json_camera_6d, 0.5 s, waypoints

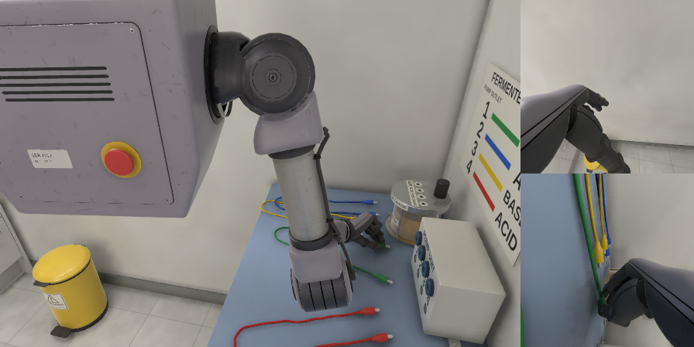R 346 202 1004, 81 56 18, 29 -64 71, 7, tips 14 35 124, 21 58 126, 5 55 125, -12 44 55, -28 40 51. L -376 -137 1110, 7 83 56, 30 52 -80, 96, tips 15 12 123, 26 -105 124, 5 -106 125, -16 -106 122, -40 -102 103. Base. Camera 713, -4 -86 -50
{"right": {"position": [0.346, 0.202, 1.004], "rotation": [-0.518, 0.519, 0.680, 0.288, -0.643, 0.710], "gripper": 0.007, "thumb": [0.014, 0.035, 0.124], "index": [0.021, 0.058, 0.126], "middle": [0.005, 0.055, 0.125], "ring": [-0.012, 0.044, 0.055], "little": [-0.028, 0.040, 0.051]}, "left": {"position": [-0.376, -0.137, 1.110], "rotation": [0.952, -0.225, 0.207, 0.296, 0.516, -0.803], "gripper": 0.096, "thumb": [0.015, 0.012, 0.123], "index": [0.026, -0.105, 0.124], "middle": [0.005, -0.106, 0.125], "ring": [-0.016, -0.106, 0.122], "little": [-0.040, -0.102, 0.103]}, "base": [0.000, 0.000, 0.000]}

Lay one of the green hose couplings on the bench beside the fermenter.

{"right": {"position": [0.346, 0.205, 1.006], "rotation": [-0.538, 0.510, 0.671, 0.274, -0.647, 0.712], "gripper": 0.000, "thumb": [0.014, 0.033, 0.124], "index": [0.021, 0.060, 0.126], "middle": [0.005, 0.056, 0.125], "ring": [-0.012, 0.044, 0.055], "little": [-0.027, 0.039, 0.052]}, "left": {"position": [-0.376, -0.137, 1.110], "rotation": [0.952, -0.224, 0.207, 0.296, 0.516, -0.803], "gripper": 0.096, "thumb": [0.015, 0.012, 0.123], "index": [0.026, -0.105, 0.124], "middle": [0.005, -0.106, 0.125], "ring": [-0.016, -0.106, 0.122], "little": [-0.040, -0.102, 0.103]}, "base": [0.000, 0.000, 0.000]}
